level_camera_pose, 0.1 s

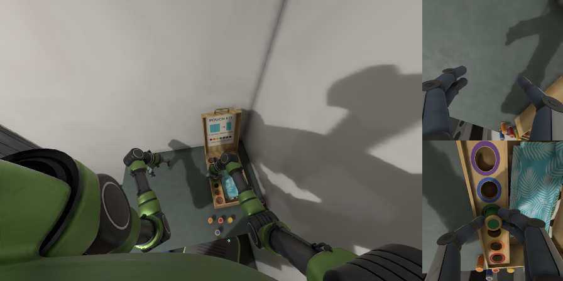R 28 913 351, 0 100 0, 99 0 17, 21, tips 0 -20 145, 12 17 147, -12 18 147. L -315 849 378, 0 100 0, 82 0 57, 89, tips 0 53 146, 12 -53 147, -12 -52 147. Base. Camera 1016, 0 82 58, 100 0 0
R507728338500600500599500517021t500500500i500500500m500500500 L421712345500600500582500557089t500500500i500500500m500500500 B500500500

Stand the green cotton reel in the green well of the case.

R507728338500600500599500517024t500498500i500503500m500503500
